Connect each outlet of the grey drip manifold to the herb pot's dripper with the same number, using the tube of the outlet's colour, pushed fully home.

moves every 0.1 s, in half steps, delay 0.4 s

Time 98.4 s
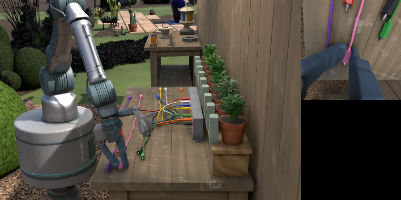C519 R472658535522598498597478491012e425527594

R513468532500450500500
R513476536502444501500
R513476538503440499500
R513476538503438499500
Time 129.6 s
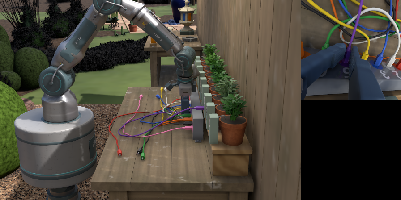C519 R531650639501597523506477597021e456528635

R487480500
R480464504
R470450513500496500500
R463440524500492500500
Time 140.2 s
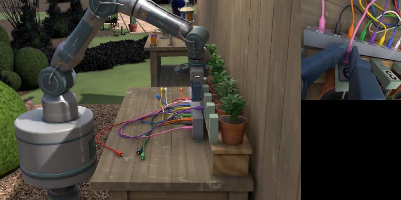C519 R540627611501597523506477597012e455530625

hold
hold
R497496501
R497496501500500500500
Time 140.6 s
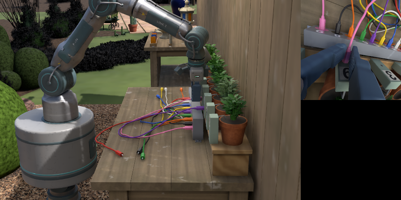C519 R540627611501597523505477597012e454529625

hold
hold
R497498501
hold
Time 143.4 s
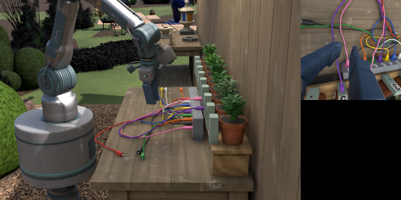C519 R496620588509597522537476590022e424514625

R438554425497534501500
R460564436497526501500
R478566451497516501500
R490558467497508501500
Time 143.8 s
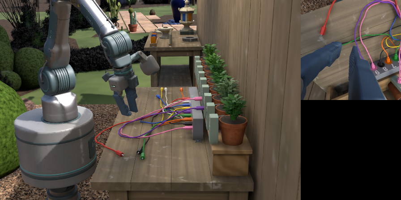C519 R477625570515597518563476574022e415513622

R494544479497506501500
R497524489
R499508496
hold
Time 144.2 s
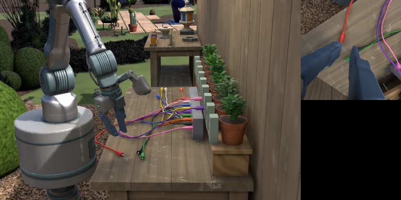C519 R470640556518597515575477562022e418517609

R499498502500500500500
hold
R496506507
R493520516500498500500
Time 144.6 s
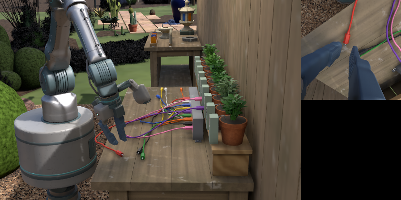C519 R470644555518597514576477561022e419519607

R490534524
R491542527500498500500
R491542522
R493536515
R495528509
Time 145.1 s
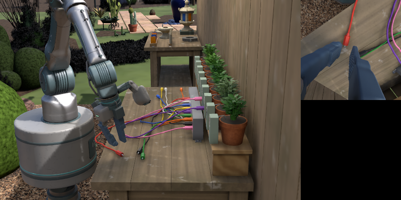C519 R469646556517597515576477562022e420519606

R498522506
R499514502
R497504501
R499500502500498500479
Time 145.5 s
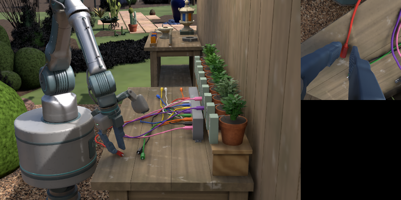C519 R468655560517597515575477562022e422521604

hold
hold
hold
hold
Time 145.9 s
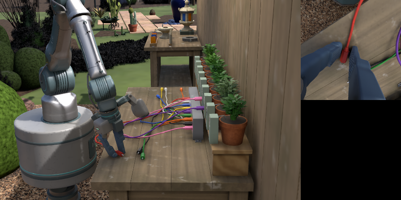C519 R468658561517597515575478562021e423522602

hold
hold
hold
R497480503
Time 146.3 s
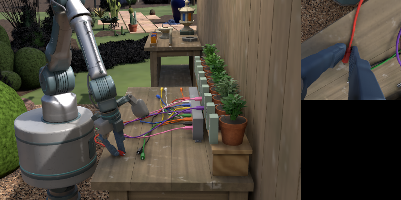C519 R468658561517597515575478563012e423522602

R498460506
R502438513498494499500
R506426525500486500500
R513418544500476500500
R520414561500466500500
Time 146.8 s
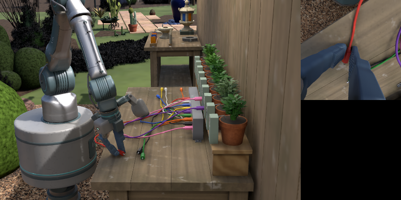C519 R468657561517597515574477563012e423521603

R525412578502460501500
R530412588502460501500
R534424595502462501500
R539438605503466499500
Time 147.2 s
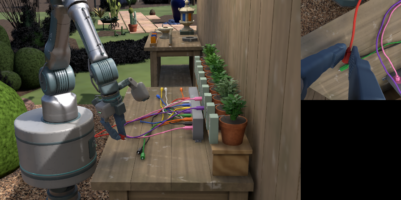C519 R470640568515598516565478573012e416514617

R543458613503474499500
R546474618503480499500
R547486621503484499500
R547494621503488499500
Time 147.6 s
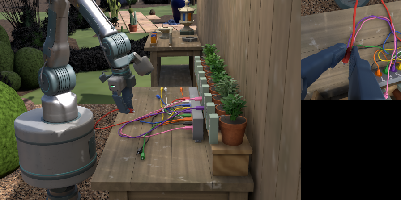C519 R476625584510598519545479587012e412511628

R547496621503490499500
R549498621504488499500
R549498621504488499500
R549498621503490497500
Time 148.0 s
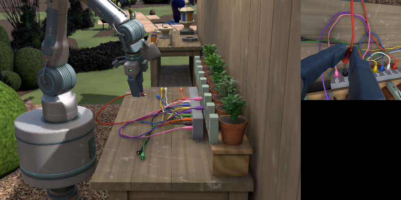C519 R485619609506598520529479593012e409509637

R549496621503490497500
R549496621503490499500
R549498621503490499500
R549498621503490499500
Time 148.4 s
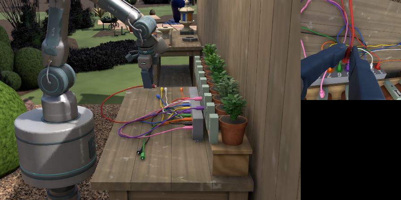C519 R495618635504598521521479595012e412509641

R547498612504490499500
R550502605504492499500
R558510593503494499500
R566516582503496499500
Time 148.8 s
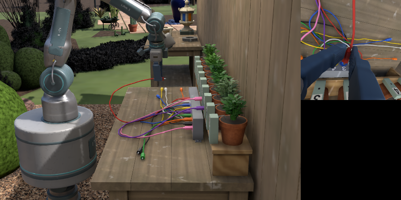C519 R507618664502598521512479597012e422511647

R567520566503498499500
R560520549
R548516533
R533512521
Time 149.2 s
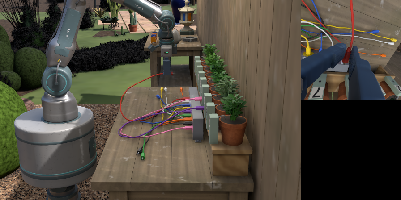C519 R518619685501598521507479597012e435517654

R517506512
hold
hold
hold
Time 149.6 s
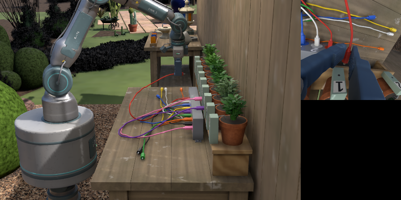C519 R529623695500598522506478597012e444521658

hold
hold
R497498495
hold
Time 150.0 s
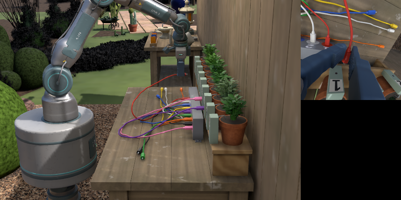C519 R532624696501597522506478597012e446523659

hold
hold
R511502493
R525508489
R532512487
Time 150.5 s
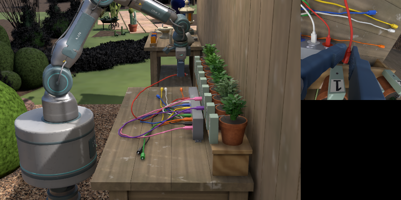C519 R532624696501597522506478597012e446523658

R529510488
R526504492501500498500
R525500494
R518498495
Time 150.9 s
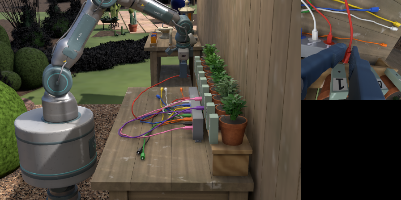C519 R536626694501597522506478597012e450525658

R513498498
R511496499
R513498498
R518498497
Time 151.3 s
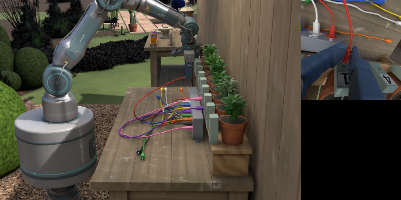C519 R541627693501597523506477597012e454527658

R522498497
R527498496
R525498495
R525498495
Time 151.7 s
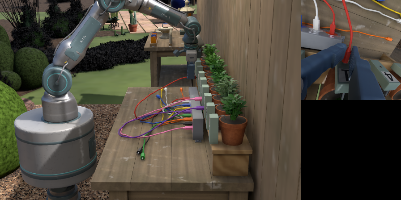C519 R543627693501597522506478597012e456529659

R524498497
R513498498
R505498497
R499498497
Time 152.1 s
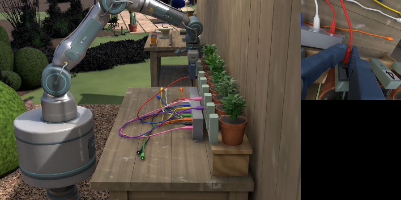C519 R544627693499597522506478597012e459531659

R494498498
hold
hold
hold
